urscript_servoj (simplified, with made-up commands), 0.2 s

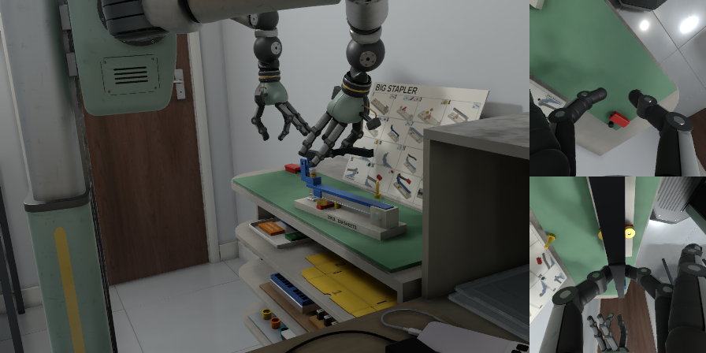R joints 95 33 -103 105 -59 15 -32, 482 -35 949, -12 38 -92, -96 -29 0, 7, tips 0 -12 144, 23 84 143, 0 13 146, -23 82 144. L joints 115 55 -124 127 -71 3 118, 419 275 943, 0 0 -100, -77 64 0, 27, tips 0 23 145, 23 -103 129, 0 -21 146, -23 -101 131. Torso joints 754. Base. Camera 30 -1125 1203, 24 94 -25, 96 -26 -6
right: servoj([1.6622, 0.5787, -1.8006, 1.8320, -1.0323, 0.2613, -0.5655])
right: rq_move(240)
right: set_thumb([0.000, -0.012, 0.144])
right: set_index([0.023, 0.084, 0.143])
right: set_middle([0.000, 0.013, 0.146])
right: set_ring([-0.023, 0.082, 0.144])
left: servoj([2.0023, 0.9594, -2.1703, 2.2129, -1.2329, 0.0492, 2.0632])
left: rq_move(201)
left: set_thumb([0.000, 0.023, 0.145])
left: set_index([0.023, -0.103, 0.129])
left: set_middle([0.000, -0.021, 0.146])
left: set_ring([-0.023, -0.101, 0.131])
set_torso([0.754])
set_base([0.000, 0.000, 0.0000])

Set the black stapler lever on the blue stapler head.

right: servoj([1.6581, 0.5740, -1.8031, 1.8077, -1.0331, 0.2903, -0.5905])
right: rq_move(255)
right: set_thumb([0.000, 0.008, 0.133])
right: set_index([0.023, 0.089, 0.139])
right: set_middle([0.000, -0.020, 0.126])
right: set_ring([-0.023, 0.081, 0.144])
left: servoj([2.0025, 0.9596, -2.1704, 2.2139, -1.2331, 0.0482, 2.0640])
left: rq_move(200)
left: set_thumb([0.000, 0.023, 0.144])
left: set_middle([0.000, -0.022, 0.146])
left: set_ring([-0.023, -0.103, 0.129])
set_base([0.000, 0.000, 0.0002])
